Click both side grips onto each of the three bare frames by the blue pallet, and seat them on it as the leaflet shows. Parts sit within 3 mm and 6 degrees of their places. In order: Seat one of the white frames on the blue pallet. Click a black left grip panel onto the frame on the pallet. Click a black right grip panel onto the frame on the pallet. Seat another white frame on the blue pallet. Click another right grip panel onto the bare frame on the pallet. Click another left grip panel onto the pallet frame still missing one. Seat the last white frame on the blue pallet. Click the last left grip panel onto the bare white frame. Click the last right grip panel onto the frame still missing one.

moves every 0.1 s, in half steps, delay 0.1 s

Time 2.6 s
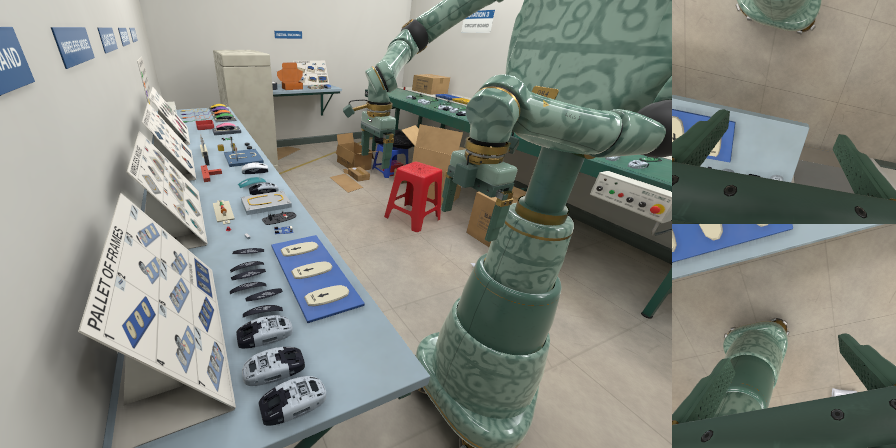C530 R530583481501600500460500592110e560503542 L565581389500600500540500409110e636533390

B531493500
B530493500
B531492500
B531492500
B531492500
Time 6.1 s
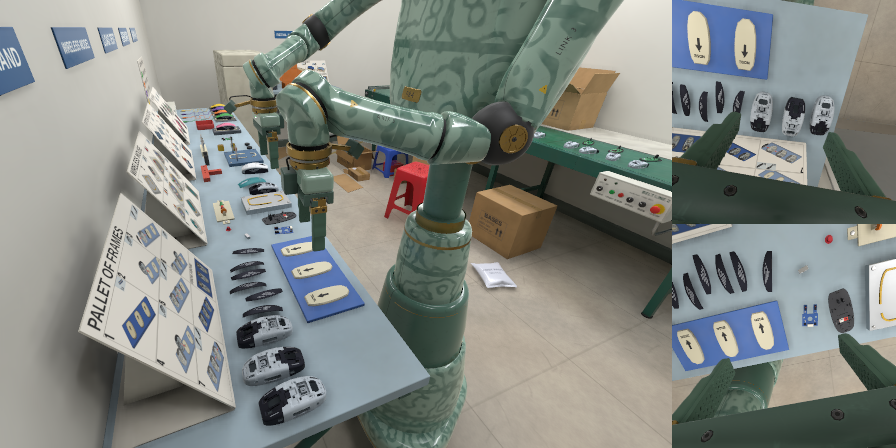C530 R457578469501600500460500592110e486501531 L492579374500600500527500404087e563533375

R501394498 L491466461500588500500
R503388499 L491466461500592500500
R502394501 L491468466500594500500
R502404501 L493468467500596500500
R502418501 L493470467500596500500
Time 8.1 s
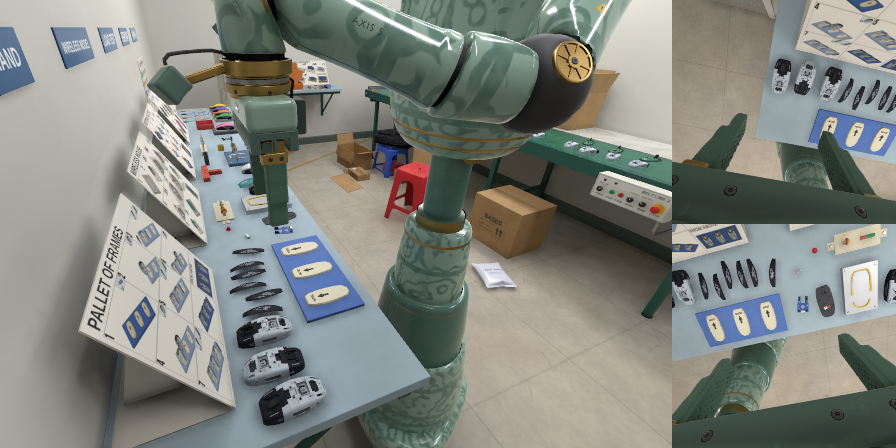C530 R457537469501600500460500592110e481482537 L482548340500600500461500592076e551512340

hold
R500504500 L500504500
R500510500e498508499 L500510500e502504488
R503518499e497514501 L502518501e504508480
R503524499e497520501 L503526499e503514481
R500532500e499528502 L500530500e502522483
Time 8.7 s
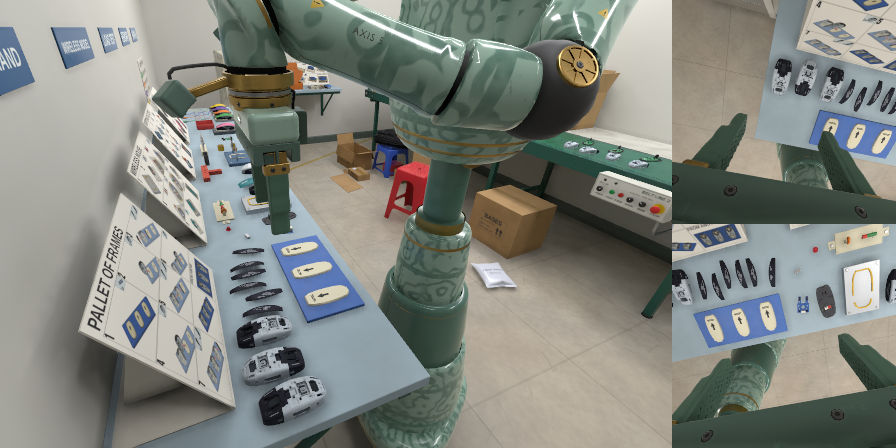C530 R457540469501600500460500591110e480484537 L482551340500600500460500592076e552513338

R500540500e499536502 L500538500e501530485
R500544500e499540502 L500546500e502534488
R500550500e500542500 L500550500e503536490
R502552501e500542500 L500550500e502536492
R502546501e499538502 L502546501e502536492
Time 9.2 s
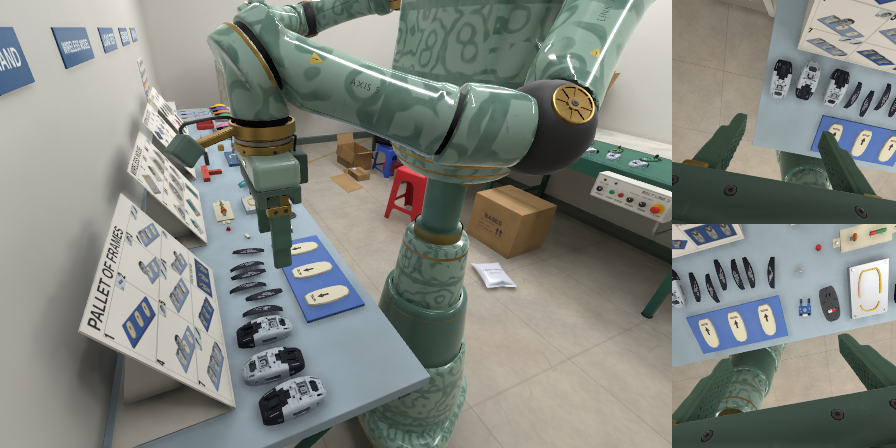C530 R457553468501600500460500592110e480493537 L482564340500600500460500592076e552521335

R500538500e499536502 L503540499e502536492
R500536500e497538501 L500536500e500534491
R502540501e499540502 L500540500e500536491
R502544501e499542502 L500544500e501538494
R500540500e497538501 L502540501e501536494
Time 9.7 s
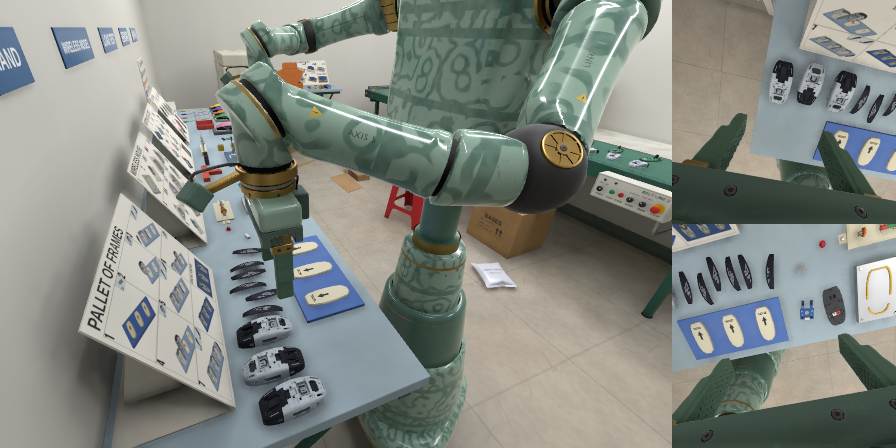C530 R457564469501600500460500591110e479504537 L482576340500600500460500592076e553531332

R500538500e497536501 L502536501e500534491
R500536500e497538501 L500536500e500534491
R500540500e497540501 L500542500e499538493
R500540500e497538501 L500540500e499538493
R502542501e497540501 L500542500e499538493
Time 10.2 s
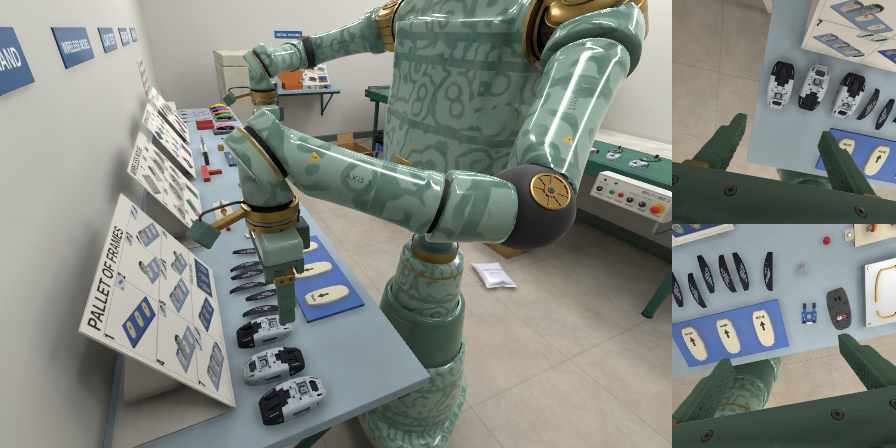C530 R457576469501600500460500592110e479515538 L482587340500600500460500592076e552541330

R502540501e497540501 L501540498e500538491
R502542501e496542500 L503542499e500538491
R500540500e496540500 L502540501e500536491
R500540500e496540500 L500540500e499538493
R500538500e496538500 L500538500e498536492
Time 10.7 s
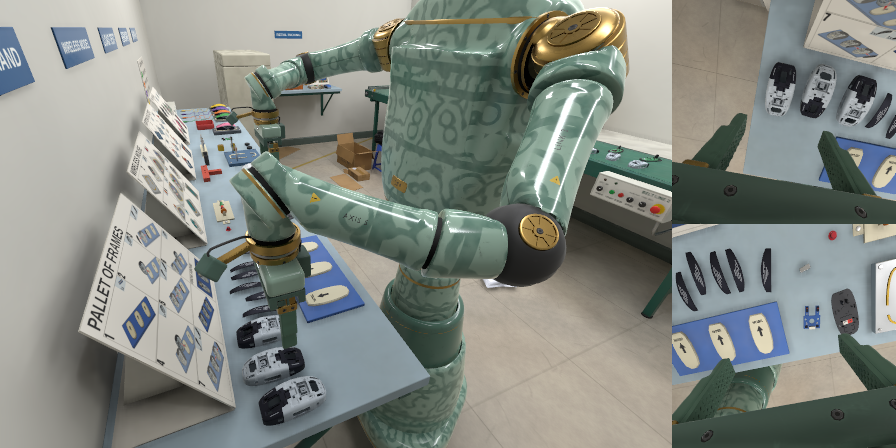C530 R457587469501600500460500591110e478526538 L482598340500600500460500592076e552551328

R502540501e496540500 L502540501e498536492
R502536501e496538500 L500536500e498534490
R502542501e496540500 L500542500e498538490
R500542500e496540500 L500540500e498538490
R500542500e496540500 L502540501e498538490
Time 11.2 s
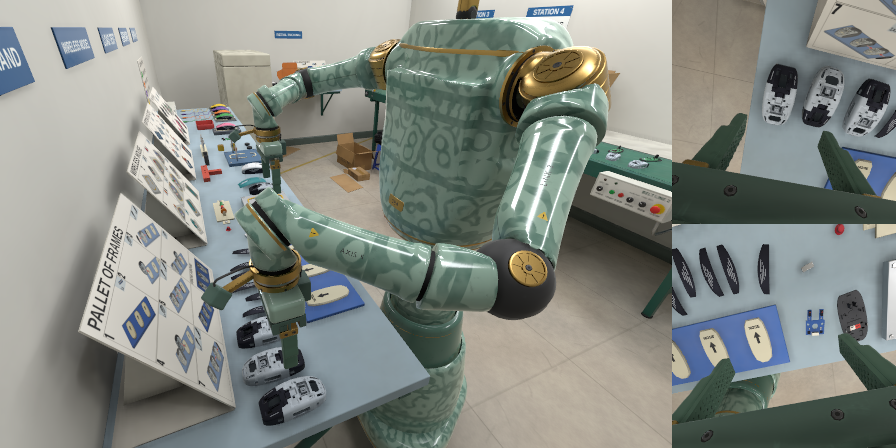C530 R457597469501600500460500592110e477537538 L482609340500600500460500592076e552562326

R501538498e496538500 L502540501e498536490
R503538499e496538500 L501540498e498534490
R502534501e495536502 L500536500e497532489
R500538500e495538502 L502538501e497534489
R500540500e495540502 L502538501e498534487
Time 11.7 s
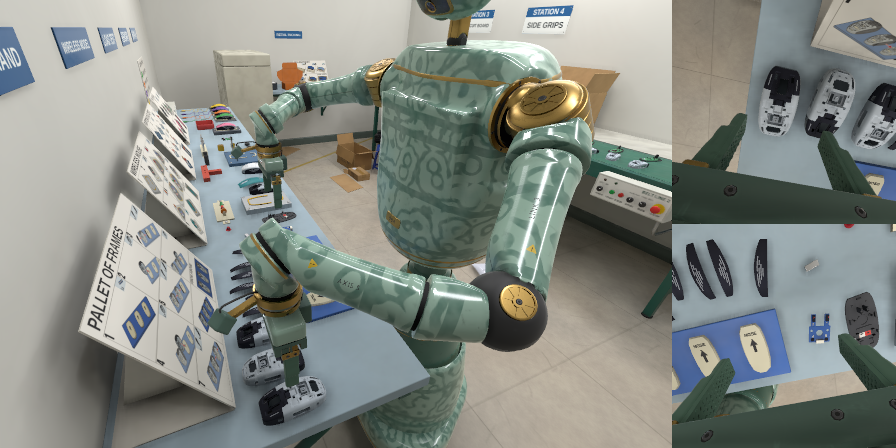C530 R457609469501600500460500591110e476548538 L482621340500600500460500592076e551571323

R502534501e495536502 L500532500e497530485
R502526501e494532503 L500526500e495528484
R500518500e495524502 L501518498e496518486
R500510500e497514501 L502510501e498506490
Le500496496
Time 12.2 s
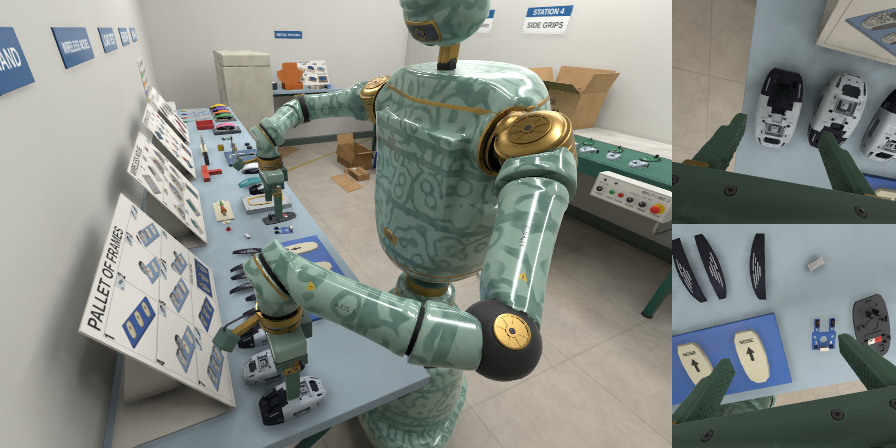C530 R457617468501600500460500592110e474557539 L482628340500600500460500592076e551579319

hold
hold
hold
hold
E497501
E482508
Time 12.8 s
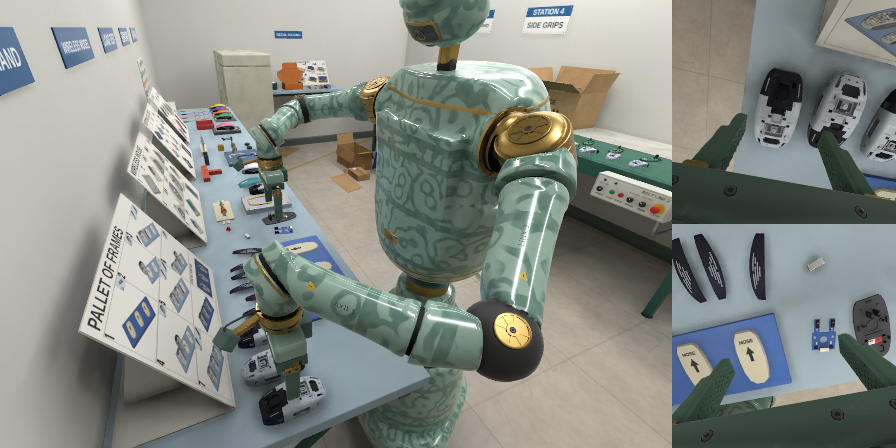C530 R457617469501600500460500592110e474557539 L482628340500600500460500592076e550579318

E461519
E447525
E452523
hold
hold
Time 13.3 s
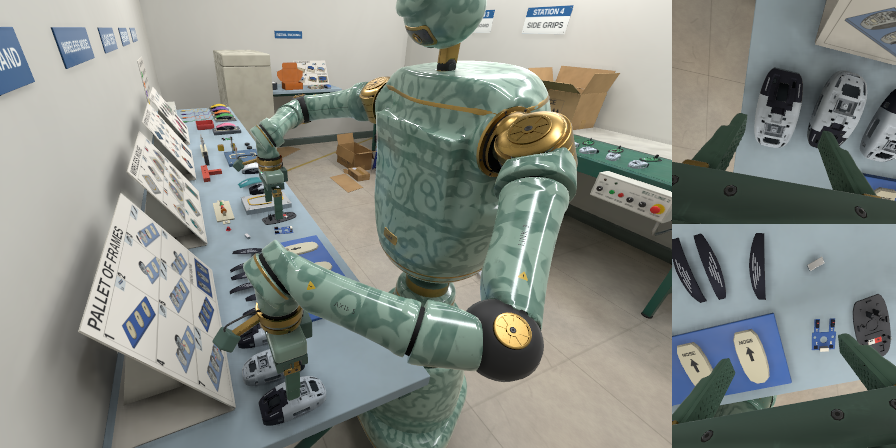C530 R457617469501600500460500592110e474557539 L482628340500600500460500592076e550579319

hold
hold
hold
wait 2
L507516498
L512532495500498500500
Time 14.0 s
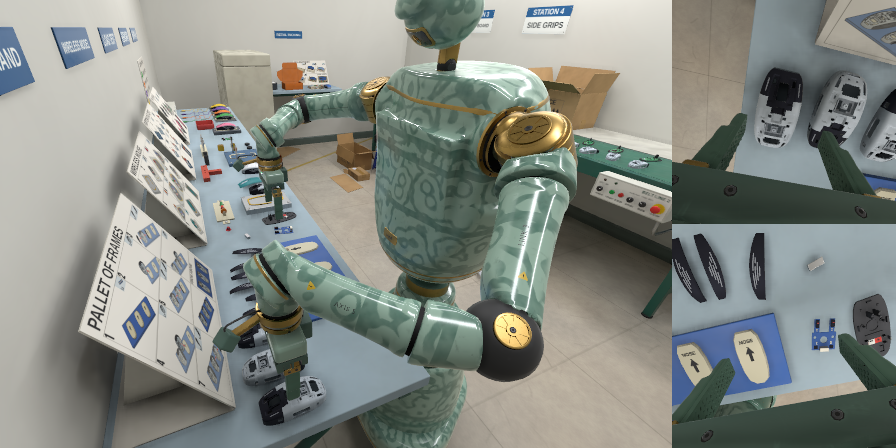C530 R457617469501600500460500592110e474557539 L482628340500600500460500592076e550579319

L514532493
L512526495
L506516500
hold
hold
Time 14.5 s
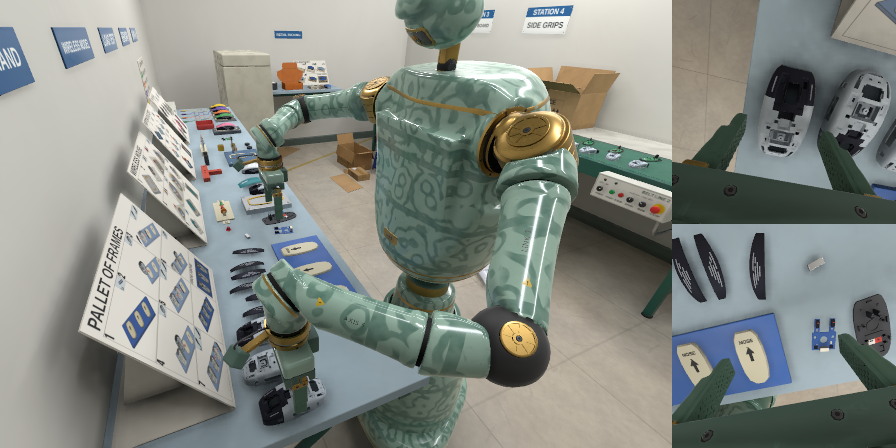C530 R457617469501600500460500592110e474557539 L485636339500600500460500591076e554582319

hold
hold
L500512500
L500526500
L502534501
L502534501
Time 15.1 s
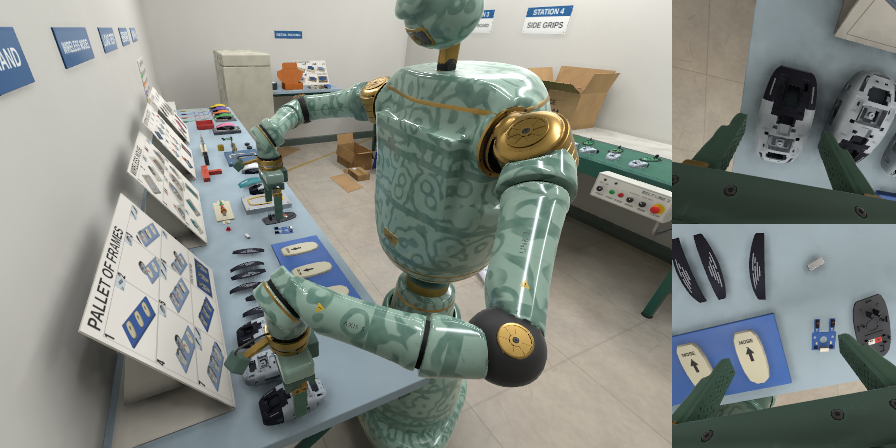C530 R457617469501600500460500592110e474557539 L485639339500600500460500592076e554583320

L500530500
L500520500
L502510501
hold
hold
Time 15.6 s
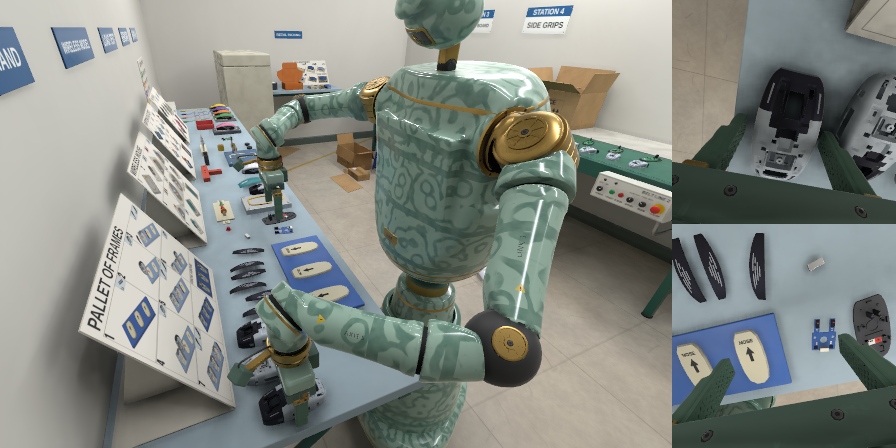C530 R457617469501600500460500592110e474557539 L485645339500600500460500592076e554586322

L500498500500500500477
hold
hold
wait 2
L500492500500500500495
L502482501
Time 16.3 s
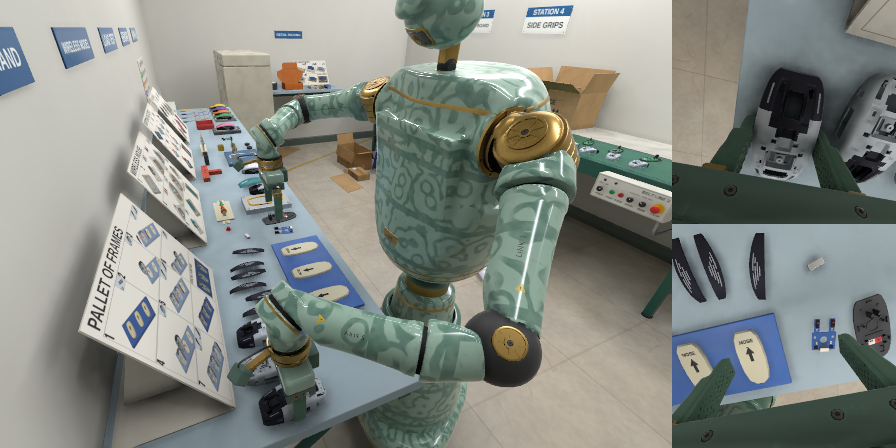C530 R457617469501600500460500592110e474557539 L485645339500600500460500592057e554586322

L502470501
L502462501
L500474500
hold
hold
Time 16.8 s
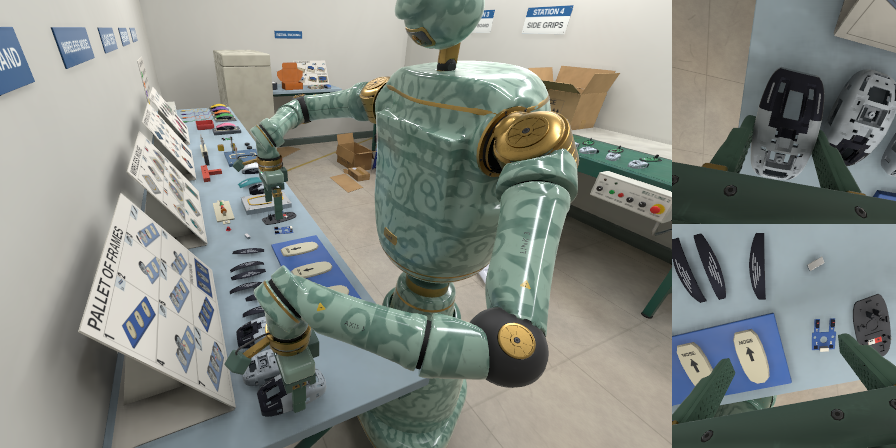C530 R457617469501600500460500592110e474557539 L485639339500600500460500592057e554583320

L501482502
L505462512
L510458540
L516462572
L520472596500500500500
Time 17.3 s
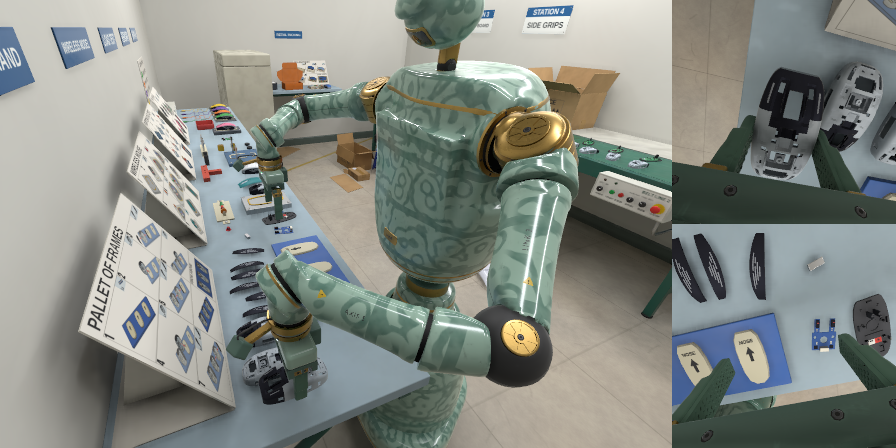C530 R457617469501600500460500592110e474557539 L486633341500600500460500591057e553581318

L525484612500500500500
L526492616
L526496616500500500500e457516536
L527500619
L526504616499500502500
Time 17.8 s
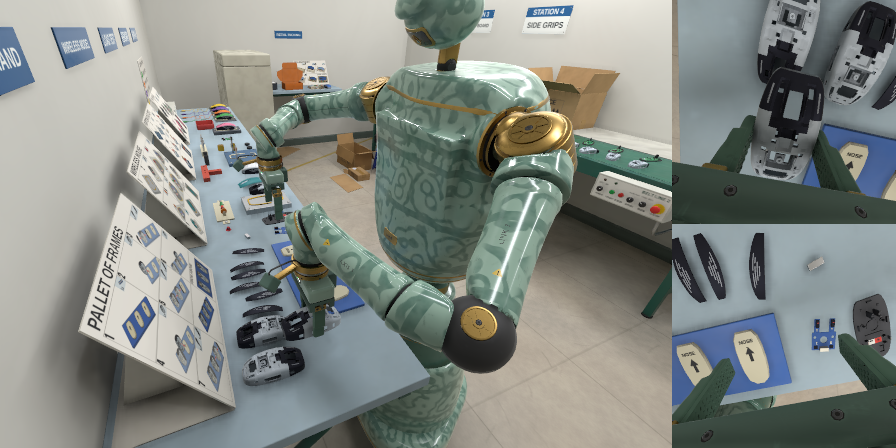C530 R457617469501600500460500592110e474557539 L492628370499600499459500591057e544582324

L525508612
L525514604500502500500
L519524586e472528559
L513532561
L509536536
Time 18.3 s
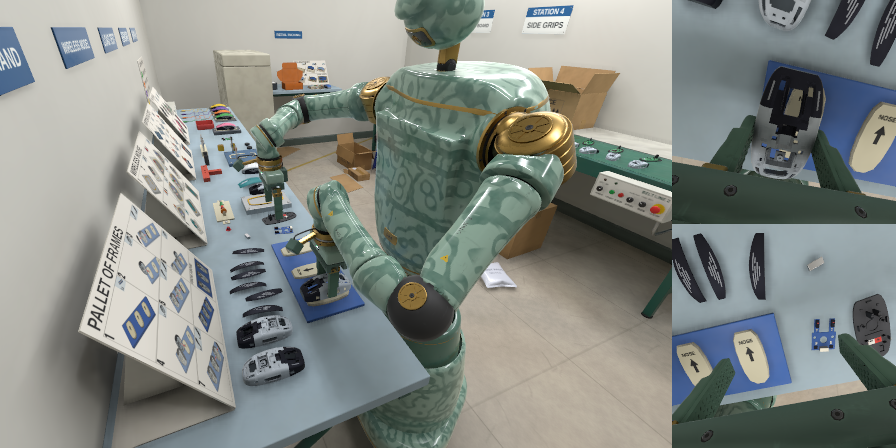C530 R457617469501600500460500592110e474557539 L498632402499600498460501592057e532586339

L505534514
L501520502
hold
hold
hold
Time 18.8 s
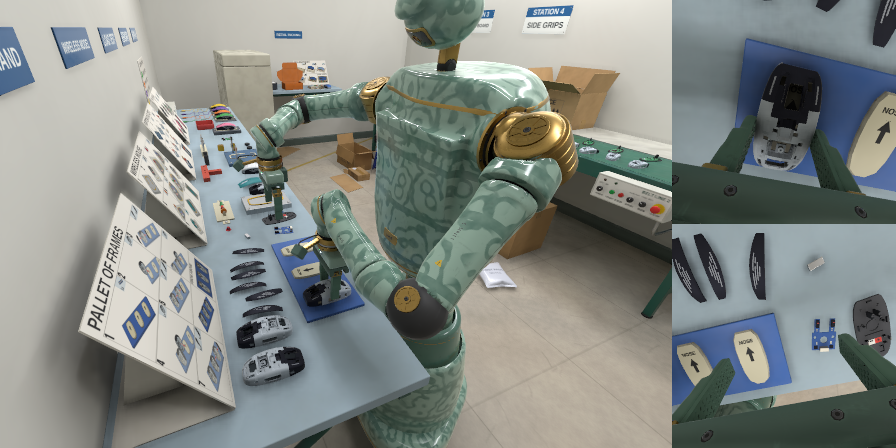C530 R457617469501600500460500592110e474557539 L500639407499600499460500592057e534592344

hold
L502498501500500500519
hold
L500500500
hold
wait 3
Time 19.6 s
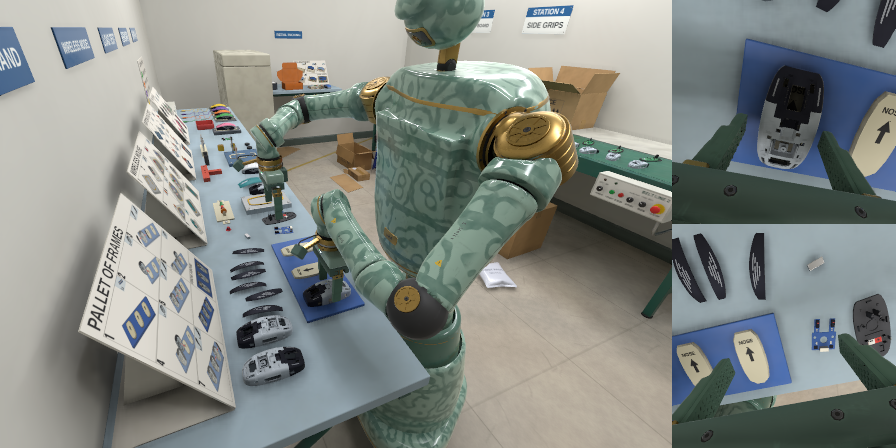C530 R457617469501600500460500592110e474557539 L500638407499600499460500592076e534591344

L499504498
L495512497502500499500
L497514497
L500512500
L500506500
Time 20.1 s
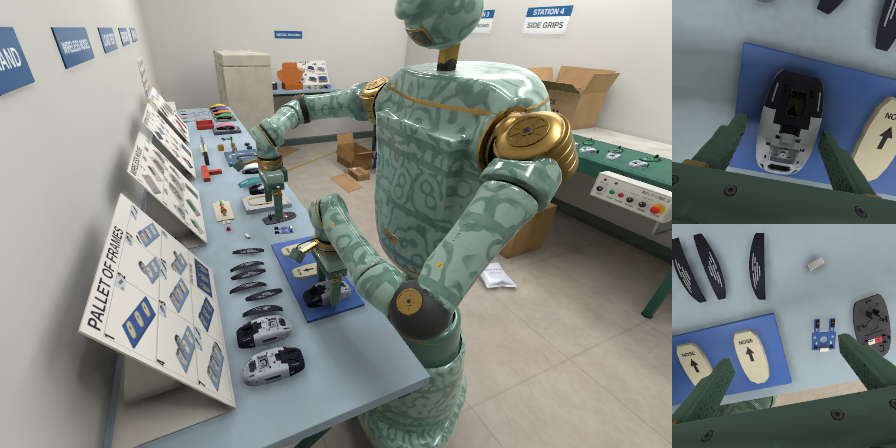C530 R457617469501600500460500592110e474557539 L499641406500600500460500592076e535593344

hold
hold
L502500501500500500477
hold
hold
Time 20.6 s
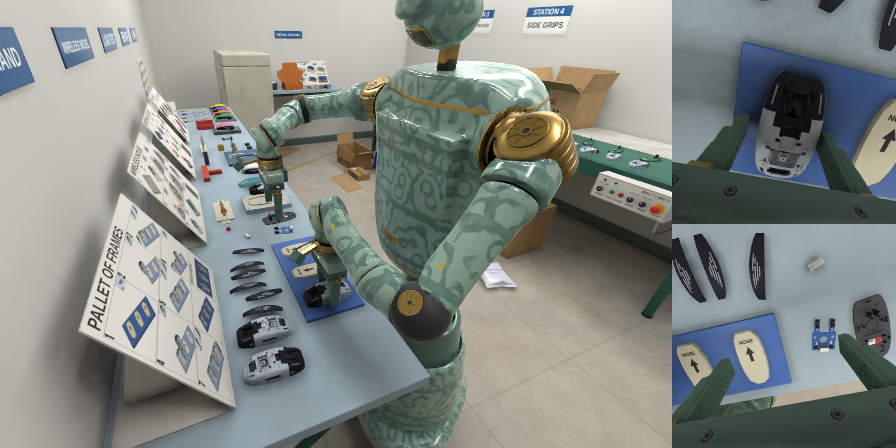C530 R457617469501600500460500592110e474557539 L499641406500600500460499592058e535593344

hold
L500498500
L500492500500500500495
L500482500
L502470501
L502464501
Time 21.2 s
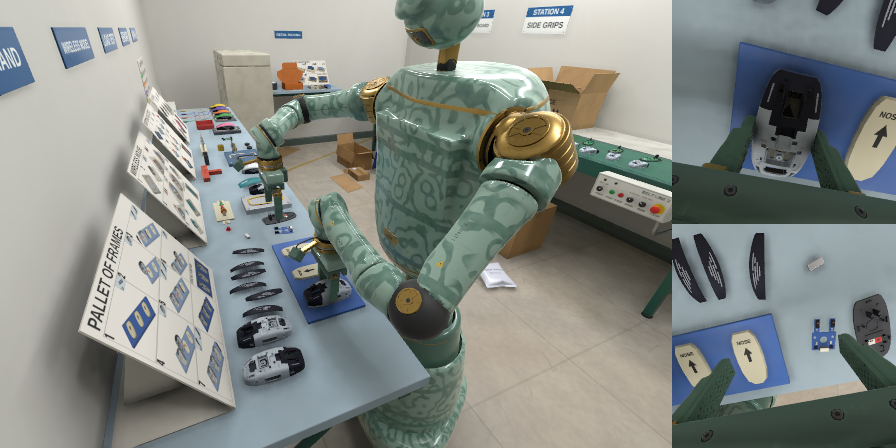C530 R457617469501600500460500592110e474557539 L499640406499600500460500592057e534592344

L500474500
L500490500
hold
hold
L502510501498500501500
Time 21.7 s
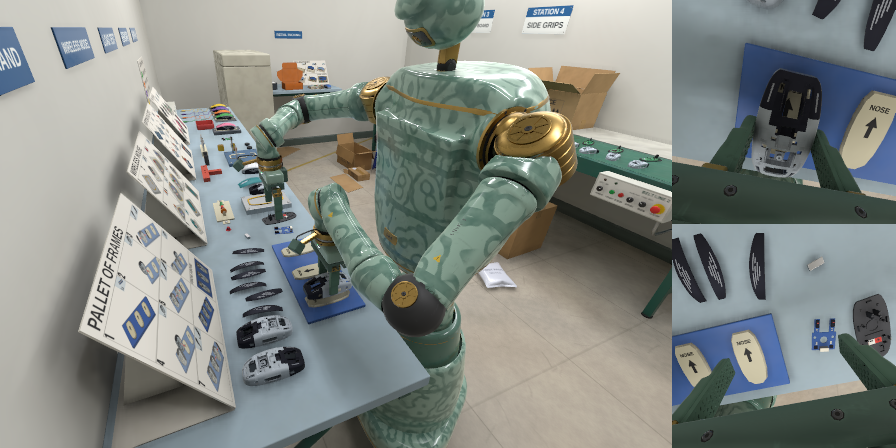C530 R457617469501600500460500592110e474557539 L499634406500600500460500592057e532588343

L504518501495500503500
L504512501e506514508
L502502501
L502500501499500502500
hold
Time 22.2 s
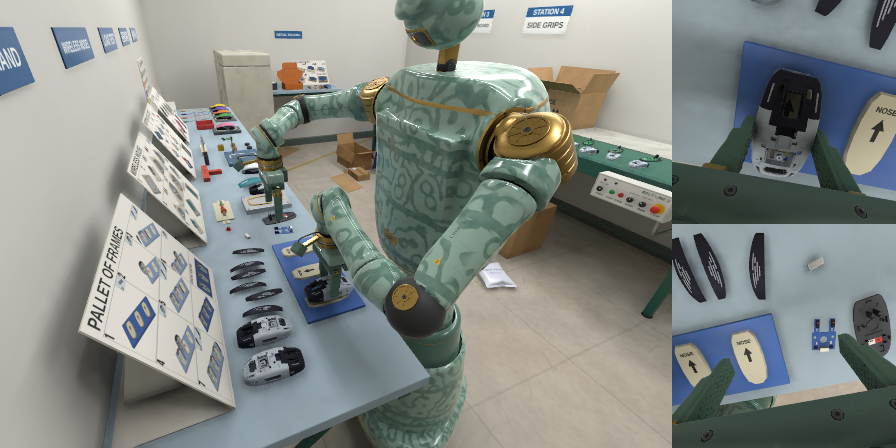C530 R457617469501600500460500591110e474558539 L499637406498600498460501592057e533591344

hold
L498508499
L496518499
L498520499499500502500
L500518500
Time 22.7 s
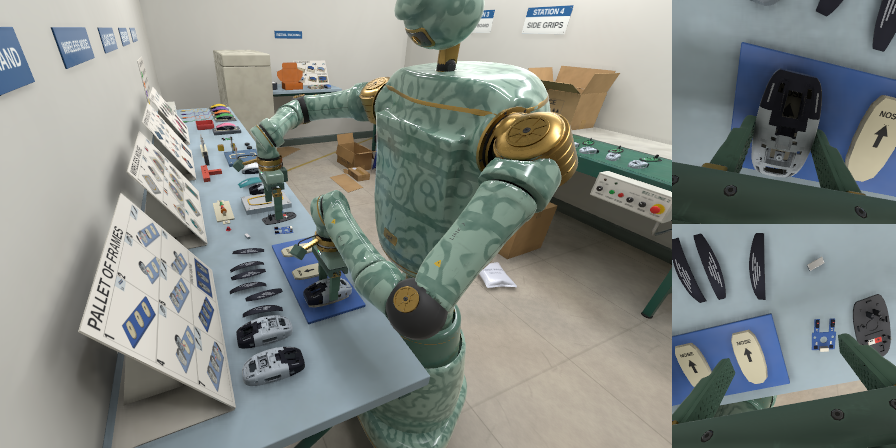C530 R457617469501600500460500592110e474558539 L499640406498600498460501592057e533592344

hold
L502502501500500500519
hold
L500500500
hold
